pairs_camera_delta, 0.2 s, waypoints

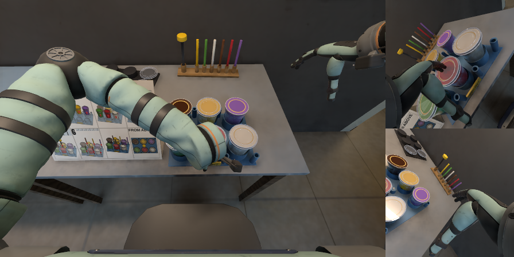R 288 -116 387, 0 56 83, -25 -81 54, 81, tips 9 -24 96, 19 102 98, 3 101 103. L 51 70 492, -2 62 78, -25 76 -60, 81, tips 13 24 95, 18 -102 96, 3 -103 97. Base. Head 0 52. Camera 584, 0 -56 -83

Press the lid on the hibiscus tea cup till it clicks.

R: position x=+0 y=+0 z=+0 thumb thumb_x=+0 thumb_y=+0 thumb_z=+0 middle middle_x=+0 middle_y=+0 middle_z=+0 | L: position x=+0 y=+3 z=+4 rotation rx=-0.3 ry=+0.0 rz=+0.0 thumb thumb_x=+0 thumb_y=+0 thumb_z=+0 index index_x=+0 index_y=+0 index_z=+0 middle middle_x=+0 middle_y=+0 middle_z=+0 | base forward=+0 left=+0 turn_left=+0.0
